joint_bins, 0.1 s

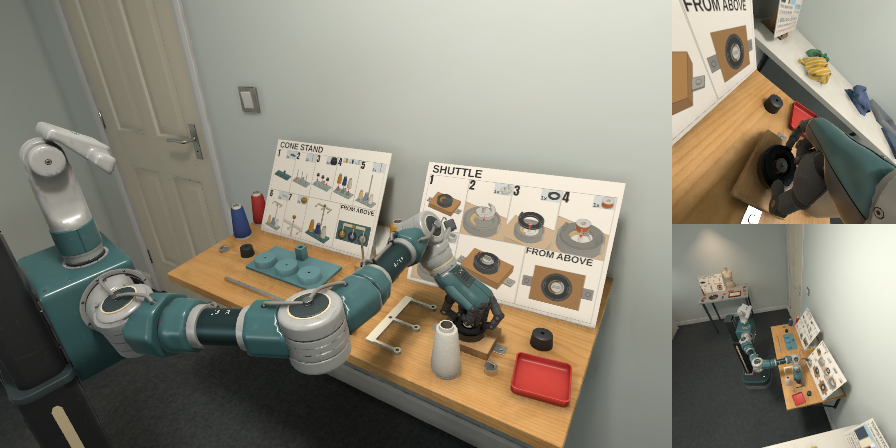R joints 102 63 -101 76 58 -93 91, 578 -510 40, -2 -1 -100, 18 -98 1, 33, tips 14 11 111, 16 76 110, 6 43 65, -9 41 58, -21 41 53. Torso joints 519. Base. Camera -58 -882 664, 57 68 -46, 73 -68 -10

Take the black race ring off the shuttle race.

128 128 128 127 128 128 127 49 128 128 128 128 128 128 128 129 127 127 129 128 128 128 128 128 128 128 128
